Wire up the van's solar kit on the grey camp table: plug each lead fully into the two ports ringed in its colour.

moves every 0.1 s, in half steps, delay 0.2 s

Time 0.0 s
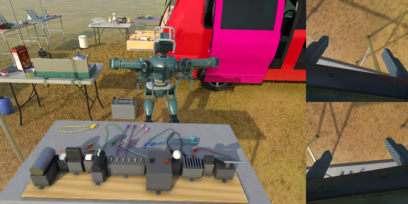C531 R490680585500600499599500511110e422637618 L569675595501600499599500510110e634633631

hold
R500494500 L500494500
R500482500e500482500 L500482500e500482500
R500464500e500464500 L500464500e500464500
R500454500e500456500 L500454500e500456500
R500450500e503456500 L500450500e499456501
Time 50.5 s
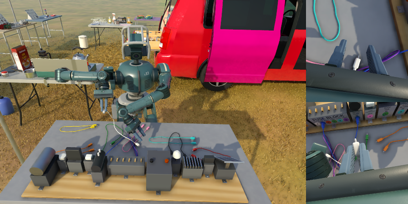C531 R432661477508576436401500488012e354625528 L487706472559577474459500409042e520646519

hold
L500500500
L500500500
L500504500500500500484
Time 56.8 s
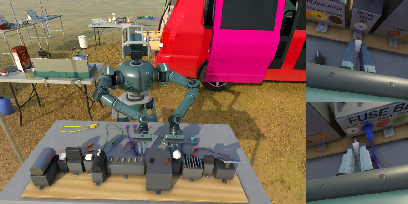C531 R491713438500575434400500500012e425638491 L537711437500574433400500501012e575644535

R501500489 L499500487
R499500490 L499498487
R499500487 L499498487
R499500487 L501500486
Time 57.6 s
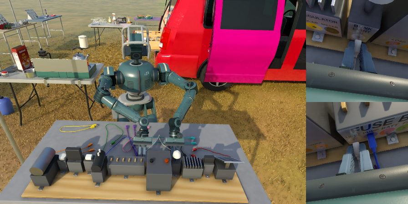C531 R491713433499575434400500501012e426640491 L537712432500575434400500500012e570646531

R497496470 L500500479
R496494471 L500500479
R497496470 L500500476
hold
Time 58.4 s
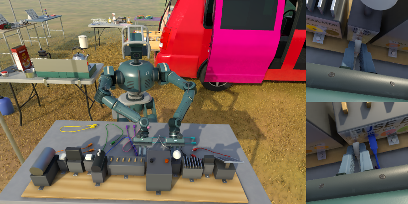C531 R492714432499576435400500501012e427642491 L537711431500576435400501500012e568647530

L499498472499502501500
R496496463 L499500469487500501500
L499506469480500502500
R496494463 L499508466477502502500
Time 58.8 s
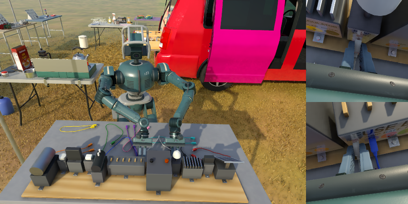C531 R491714431499576435400500501012e428642491 L537711431500579439400500501012e567647529

L499504466490502501500
L499500469503500500500
hold
hold
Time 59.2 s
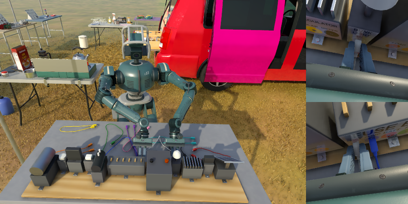C531 R491713431499577436400499501012e428642491 L537712430500574433400500501012e568647530

hold
L500500470499500501500
L500500470496500501500
R495496462 L499500469493500501500
L499502469490500501500
hold
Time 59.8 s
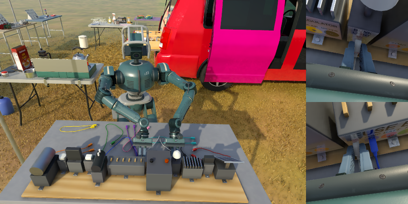C531 R491713431499577436400499501012e428642491 L537712430500575434400500501012e568647530

L499500469493502501500
L497500467
hold
hold
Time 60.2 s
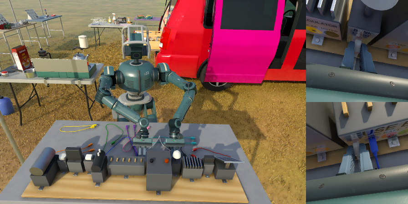C531 R491713431499577436400499501012e428642491 L537712430500574432400500500012e568647530

R497496479 L498502489
R496498493 L500502506
R496498496 L498502510
hold
hold
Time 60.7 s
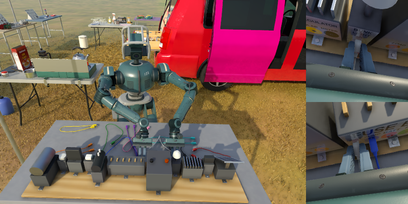C531 R491714431500576435400500500012e426641491 L537712430499572431400500501012e570647531

R500500500500500500500 L500500500500500500500 B500500500
hold
hold
hold
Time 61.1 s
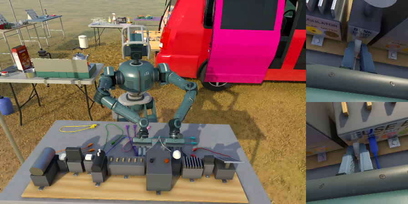C531 R491714431500575434400500500012e426641491 L537712430499571430400500501012e571647531

R500500500500500500510 L500500500500500500510
R500500500500500500508 L500500500500500500508
hold
hold
L500498503
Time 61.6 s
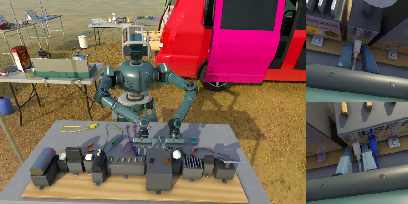C531 R491714431500575434400500500021e426641491 L537712430499571430400500501021e571647531

R499492501499500501500 L501484516501500501500
R497482506497502500500 L504464534
R497476511497502500500 L526456549501508499500
R496476514 L557460557501516499500
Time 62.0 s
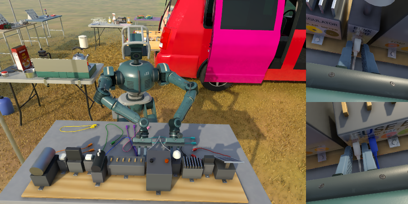C531 R491713431500575434400500500020e426641491 L537711431499572430400500501020e572646532

R498476518 L575470562503522500500
R497474524500498500522 L576478563503526500522e567476580
R494476529500496500500 L578484562503526500500
R493476531500492500500 L579488561503526500500
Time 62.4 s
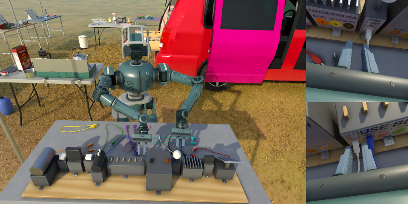C531 R491708434499574433400500501020e424637491 L548702443492572431401500511020e586640545

R493478534501490501500 L581492559503526500500
R491478535503490500500 L581496559503526500500
R488480535503490500500 L582498561501528499500
R487480536500490500500 L583498559501528499500
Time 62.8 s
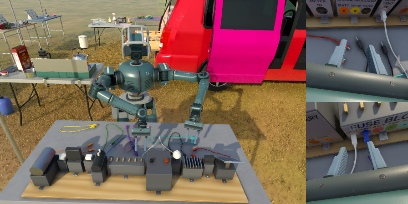C531 R489702441503574433400500495042e419632492 L565699457479574436405499530042e597640562

R486482535500490500500e474476507 L582498558503526497500
R484484533501490501500 L582500558503528497500
R481484530501492501500 L584502557501528499500
R480484526503492500500 L584504557501528499500
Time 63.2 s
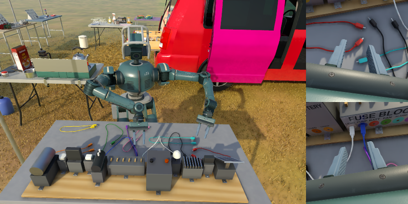C531 R486698449508575434401500488042e412628493 L583699470467575442413499549042e603645577

R478486520503492500500 L582506555503526497500
R477488513500492500500 L581508554503526497500
R479500503500492500500 L571518546501524499500
R483512496501494501500 L557526540501522499500
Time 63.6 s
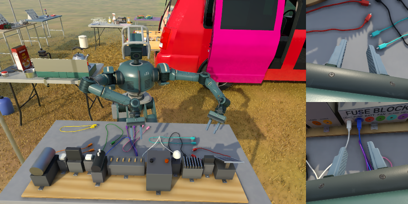C531 R482694455512576436402500481042e405625495 L601699483457576451425499566042e604648582

R490512495 L534520523501514499500
R497506497500498500500 L512508508
hold
hold
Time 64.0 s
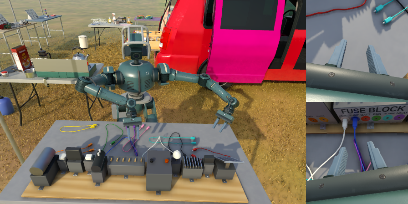C531 R478696455514576436403499477042e400625495 L614703491450576459435499576042e603651578

hold
B499498492
B495495476
B491492459
